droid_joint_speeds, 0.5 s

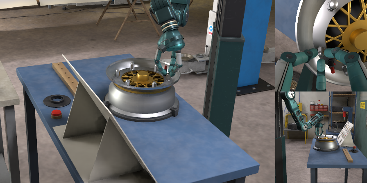R joints -72 22 98 32 -94 133, 162 437 143, 0 0 -100, 62 -78 0, 16, tips 0 -17 152, 14 8 152, -14 8 152. Torso joints 824. Base. Camera 265 2001 813, 1 -90 -44, -100 -3 4

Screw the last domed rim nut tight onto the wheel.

[0.03, 0.21, -0.46, 0.28, -0.49, -0.98, 1.00, 0.000, 0.009, -0.005, -0.014, -0.009, -0.007, 0.013, -0.007, -0.006, 0.000, 0.000, 0.000, 0.000]
